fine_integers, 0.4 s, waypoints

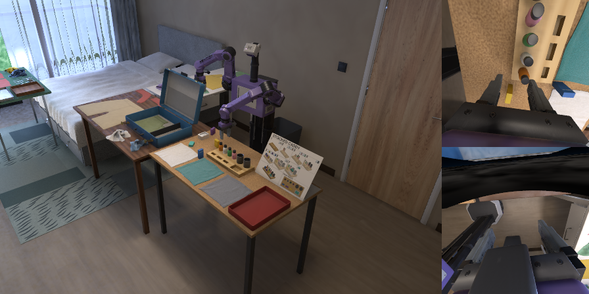R 179 -485 1111, 0 0 -100, 0 -100 0, 94. L 461 82 968, 0 1 -100, 98 -17 0, 54. Base. Camera 2105 1611 2207, -62 -59 -51, -69 72 1
17874,-48477,111138,31406,5,2,9400,46077,8242,96755,-24050,-20172,-120,5374,0,0,0

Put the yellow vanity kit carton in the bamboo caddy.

17876,-48465,111233,31416,0,9,9400,43786,-910,95755,-24324,-19925,-76,4974,11,-1,1
